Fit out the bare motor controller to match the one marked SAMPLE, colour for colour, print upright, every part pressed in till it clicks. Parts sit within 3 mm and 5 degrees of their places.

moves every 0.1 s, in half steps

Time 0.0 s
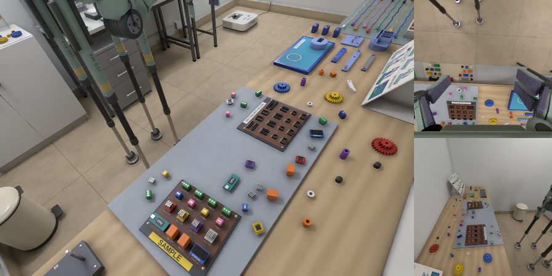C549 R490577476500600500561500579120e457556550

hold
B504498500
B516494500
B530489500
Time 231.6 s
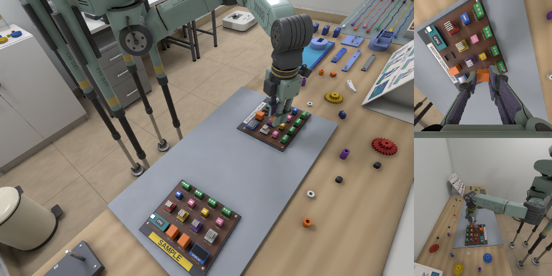C549 R542619375500600500544500410024e516554459

R493500568500464500500
R491498569500462500500
R493498568501462501500
R494502564501466501500
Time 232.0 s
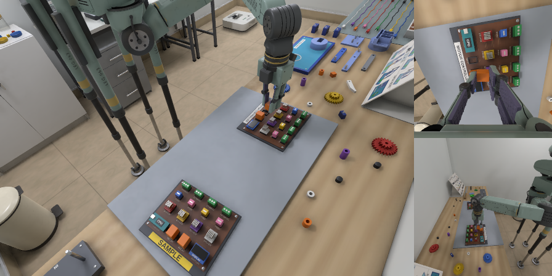C549 R540619390500600500568500427024e511550473

R494504552501472501500
R496506537500480500500
R498508518500490500500
R500510506
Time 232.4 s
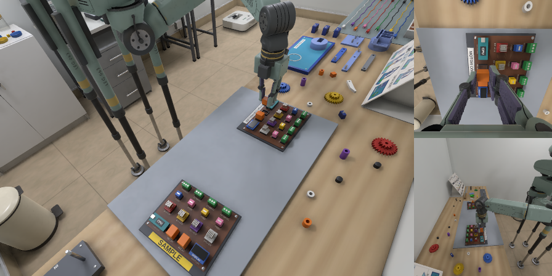C549 R539620396500600500576500436024e507549480

hold
R500502500
hold
hold
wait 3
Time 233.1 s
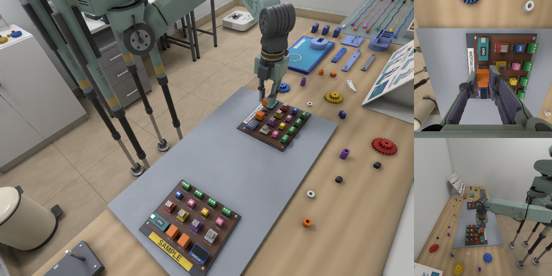C549 R539621396500600500576500435024e508549480

R500514497
R500526497
R501528499
R500522500
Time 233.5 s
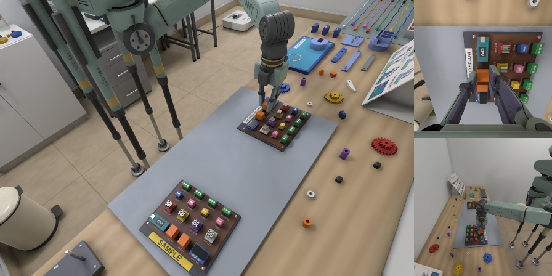C549 R539626396500600500576500435024e509551480

R499518501
R500516500
R500514500
R500518500
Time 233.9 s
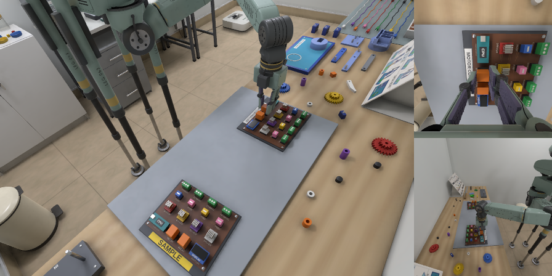C549 R539628396500600500576500435024e509553480

R500522500
R500526500
hold
hold
R500508500
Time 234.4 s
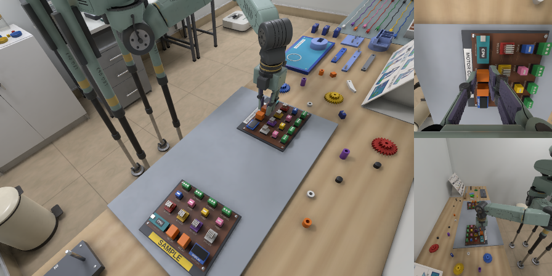C549 R539629396500600500576500435024e509553480

R500500500
R500498500
hold
hold
R500498500500500500510
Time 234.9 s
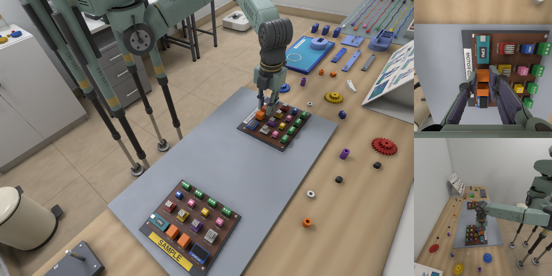C549 R539629396500600500576500435024e509553480

R500498500500500500506
hold
hold
R500496500
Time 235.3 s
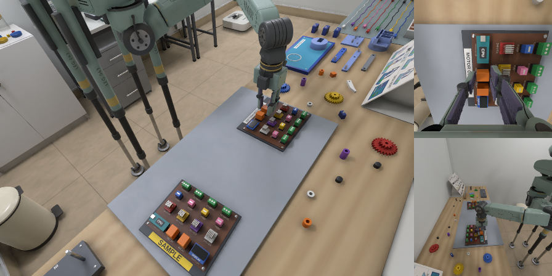C549 R539629396500600500576500435030e509553480

R500486500
R503472500
R507460502
R518448505500500500540
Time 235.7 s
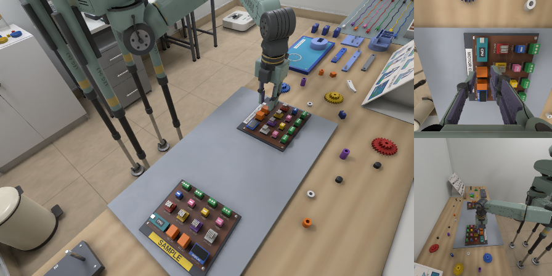C549 R540622396500600500576500435030e508550480

R535438508500500500540e499492496
R552434508500500500540e509514492
R562438513501500501540e510512488
R558442511500500500540
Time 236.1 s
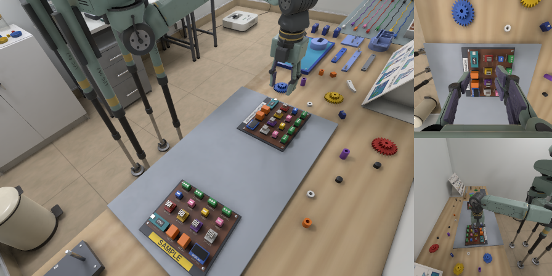C549 R552607399500600500576500435056e509551478

R544448508500500500540
R525462506500500500540
R513478502501500499540
R504490502
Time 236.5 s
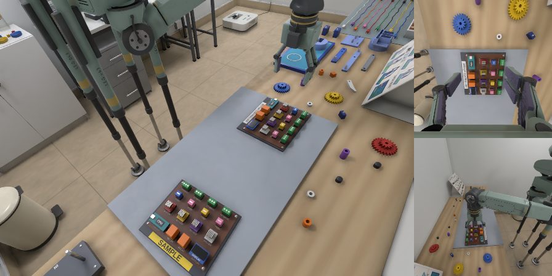C549 R557600400500600500576500435092e509548476

R500496500
hold
R500500500
hold
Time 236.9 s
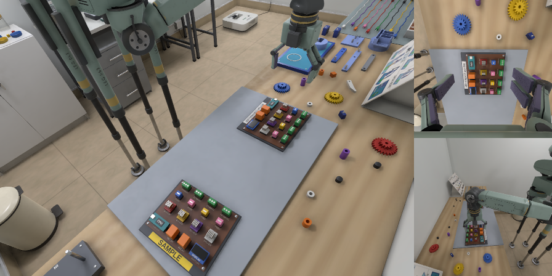C549 R557600400500600500576500435110e509547476

hold
hold
hold
hold
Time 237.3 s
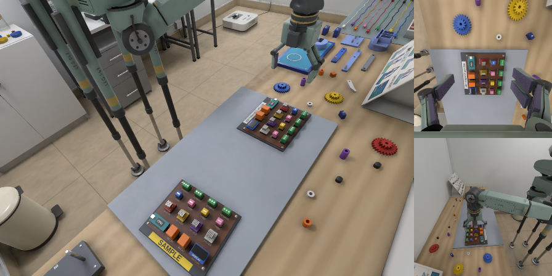C549 R557600400500600500576500435110e509547476

hold
hold
hold
hold
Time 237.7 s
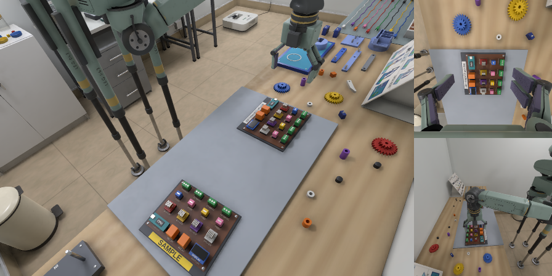C549 R557600400500600500576500435110e509547476

done
